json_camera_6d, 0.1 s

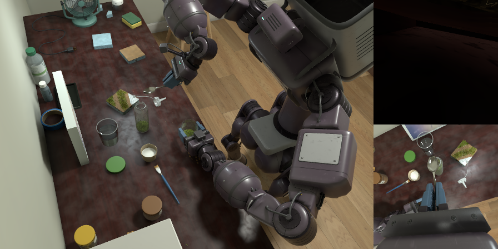R -60 -145 1108, -66 56 49, -20 -77 61, 7. L 11 21 1222, -47 -61 64, -88 33 -33, 63. Camera 1015, 5 -62 -78
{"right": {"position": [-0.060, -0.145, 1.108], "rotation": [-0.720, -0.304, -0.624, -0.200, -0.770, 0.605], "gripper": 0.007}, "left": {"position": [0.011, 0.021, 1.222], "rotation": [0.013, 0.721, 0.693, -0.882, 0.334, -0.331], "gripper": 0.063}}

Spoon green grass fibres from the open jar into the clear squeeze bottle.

{"right": {"position": [-0.060, -0.145, 1.108], "rotation": [-0.720, -0.304, -0.624, -0.200, -0.770, 0.605], "gripper": 0.000}, "left": {"position": [0.011, 0.012, 1.209], "rotation": [0.012, 0.720, 0.694, -0.882, 0.334, -0.332], "gripper": 0.055}}
